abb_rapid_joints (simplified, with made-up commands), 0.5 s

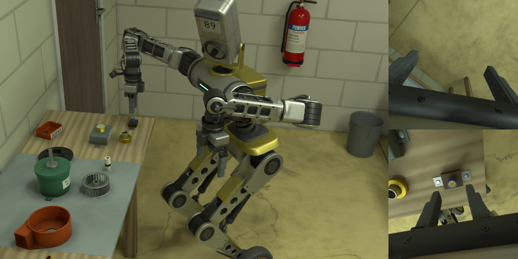R joints 107 62 -93 132 104 -93 -76, 318 -213 80, 0 0 -100, -56 -83 0, 42. L joints 3 113 15 108 117 -99 23, 331 400 185, 0 0 -100, 0 100 0, 110. Torso joints 220. Base. Camera 1035 1449 1028, -45 -74 -50, -87 50 5
T_ROB_R: MoveAbsJ [107.3,61.9,-93.4,131.8,103.7,-93.5,-75.7], v10, fine, tool0;
T_ROB_R: g_MoveTo 41.5;
T_ROB_L: MoveAbsJ [2.6,112.6,15.3,108.5,117.4,-98.7,23.2], v10, fine, tool0;
T_ROB_L: g_MoveTo 110.0;
Set_torso [219.6];
Set_base [0.0,0.0,0.0];

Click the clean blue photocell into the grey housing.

T_ROB_R: MoveAbsJ [103.7,61.8,-95.3,132.5,99.3,-90.8,-75.3], v60, fine, tool0;
T_ROB_R: g_MoveTo 35.5;
Set_base [-0.1,0.1,0.0];
